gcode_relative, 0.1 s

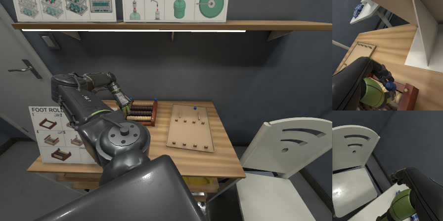R 453 -187 382, 0 0 -100, 100 0 0, 96, tips 15 -12 123, 21 106 124, 4 106 125, -13 107 122, -28 104 102. L 69 662 107, 1 0 -100, -34 94 0, 14, tips 15 -31 124, 24 -61 126, 6 -59 125, -10 -42 56, -22 -41 51. Base. Head 62 42. Camera 59 76 601, 35 65 -67, 88 -47 0

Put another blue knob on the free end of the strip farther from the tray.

T2 G91 G1 X-7.0 Y1.7 Z-0.1 A0.1 B0.1 C-0.9 S0.0
